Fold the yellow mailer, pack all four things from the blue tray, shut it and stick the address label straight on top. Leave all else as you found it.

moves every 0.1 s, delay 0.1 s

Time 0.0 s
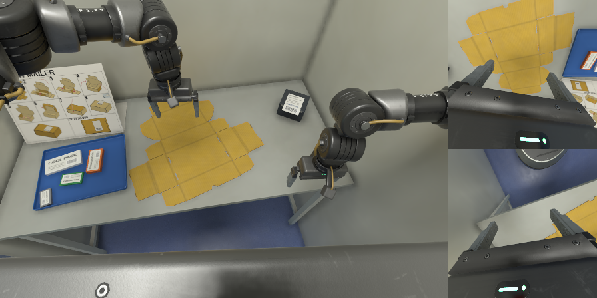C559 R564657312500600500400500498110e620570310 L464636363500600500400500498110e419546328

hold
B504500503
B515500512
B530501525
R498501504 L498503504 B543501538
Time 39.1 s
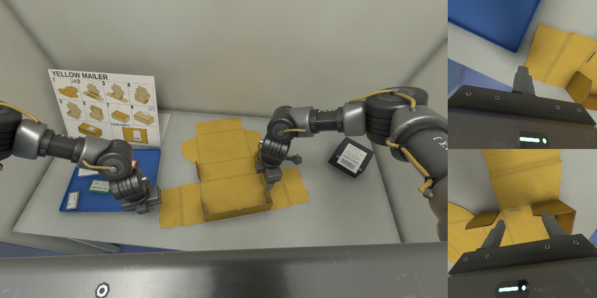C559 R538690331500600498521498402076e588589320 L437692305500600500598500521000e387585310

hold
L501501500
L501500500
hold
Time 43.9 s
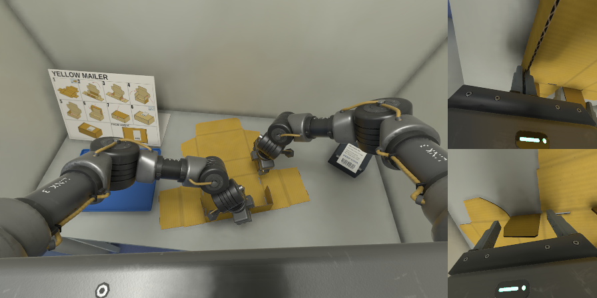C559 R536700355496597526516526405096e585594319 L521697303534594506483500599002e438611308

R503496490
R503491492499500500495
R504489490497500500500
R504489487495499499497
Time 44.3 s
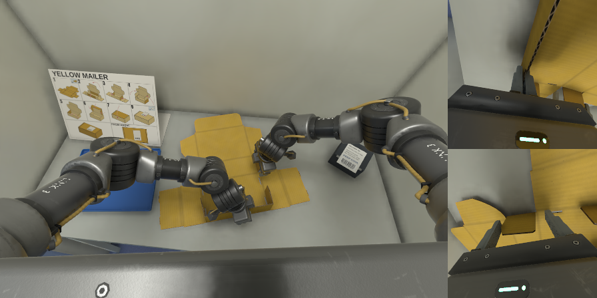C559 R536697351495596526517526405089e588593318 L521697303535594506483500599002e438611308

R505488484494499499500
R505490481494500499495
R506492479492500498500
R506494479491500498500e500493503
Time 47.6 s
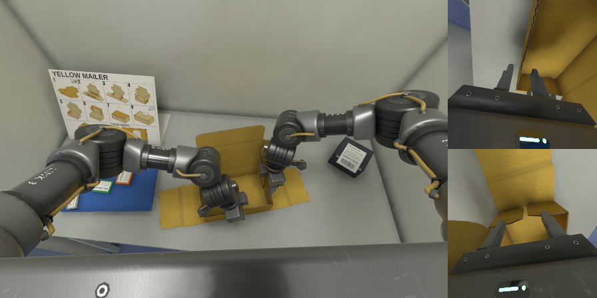C559 R540689328499600502517502401074e593589319 L513684302532594506490497599036e432605312

L442492497507532510487
L439498498507536510500
L438500498507537510494
L440500500506537510500e466477504
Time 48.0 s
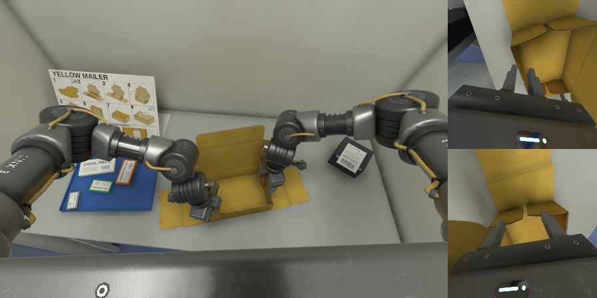C559 R540689328500600502517502401074e593589319 L490680301523597504534488593017e419595317

L440501502505537510493e467477502
L440502506503537510500e466479499
L439503508502537510490e465480496
L440503510501537509500e466480494
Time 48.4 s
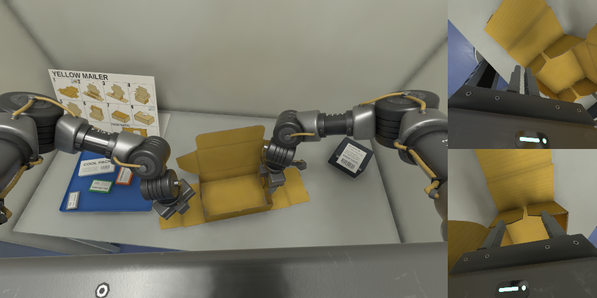C559 R540689328500600502517502401074e593589319 L465680302511599502577490563003e405587318

L442505509501536508500e466483491
L449518507500529507500e472496488
L459532504499520505500e479509485
L471542500499510503500e486520483
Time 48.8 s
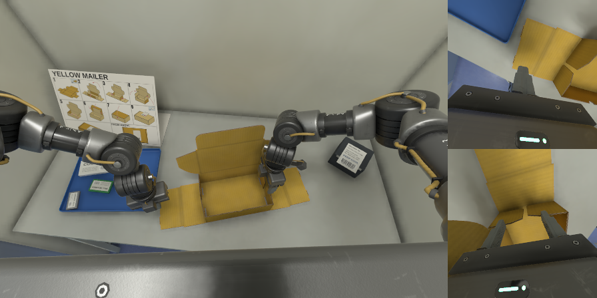C559 R540689328500600502517502401074e593589319 L443685305501600500597498523000e392581314

L480542499500504501500e492523484
L491528500
L497511501
hold
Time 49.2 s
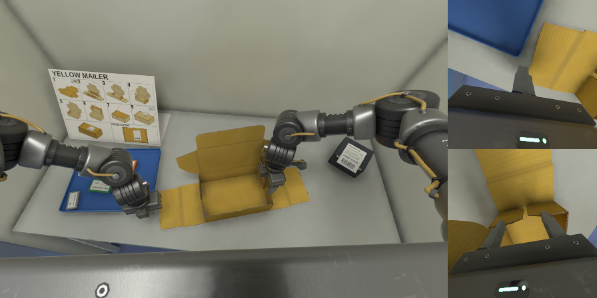C559 R540689328500600502517502401074e593589319 L436698304500600500598500517000e388588309

hold
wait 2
L502500502
L502500503
hold
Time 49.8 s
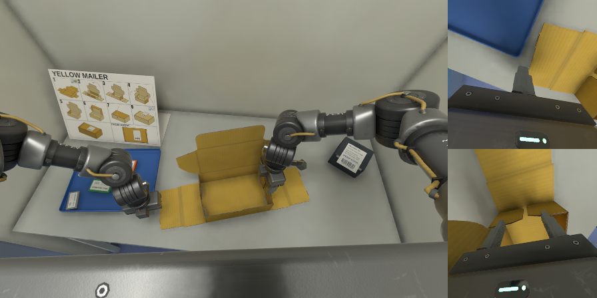C559 R540689328500600502517502401074e593589319 L436698304500600500598500518000e388588309

hold
hold
L503516503
L504528504
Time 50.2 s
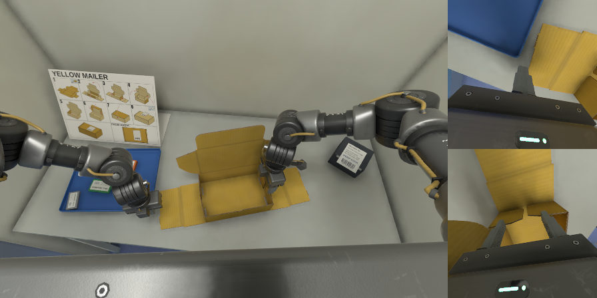C559 R540689328500600502517502401074e593589319 L436698305500600500598500518000e388588309

L503525503
L502512503
L501505502
L501504501
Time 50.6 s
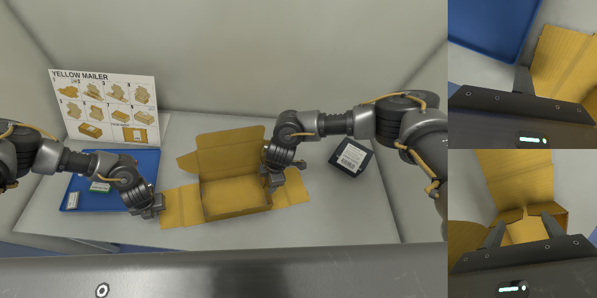C559 R540689328500600502517502401074e593589319 L437707305500600500598500517000e391594307

L503503502
L506502502
L508501503
L507501502
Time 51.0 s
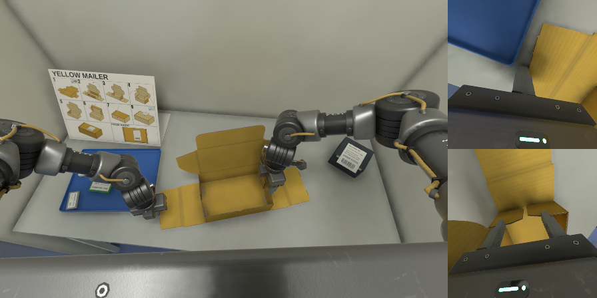C559 R540689328500600502517502401074e593589319 L438707306500600500598500518000e392595308

L506501502
L506500502
L506497502
L506494503
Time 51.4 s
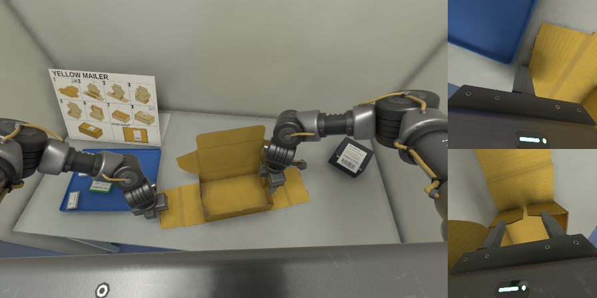C559 R540689328500600502517502401074e593589319 L439707306499600500598501518000e394595308

L507489503
L509486503
L511483503
L513482504
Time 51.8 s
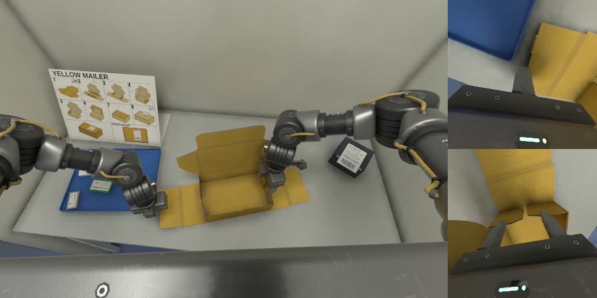C559 R540689328500600502517502401074e593589319 L439703306499600500598501518000e393593309

L516482504501500496500
L519483505501500492500e492489501
L521485505502500488500
L523487506502500485500
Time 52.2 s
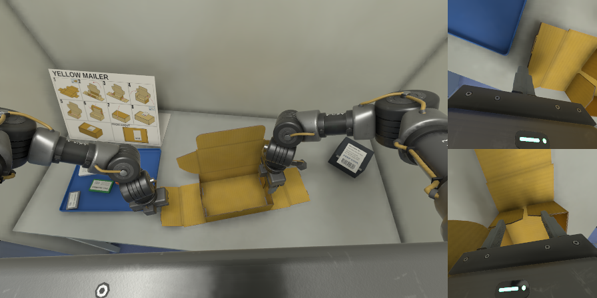C559 R540689328500600502517502401074e593589319 L443696306504600501598496517000e392589311

L526491506503500483500
L528495506503500481500
L529499507503500482500
L528501507503500483500
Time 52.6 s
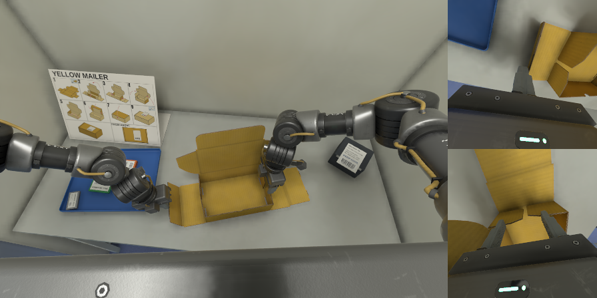C559 R540689328500600502517502401074e593589319 L451692308526596504595473517000e383588305

R504517495 L520510506502500489500
L508521503501500495500
L503526502501500499500
L502525501502500500500
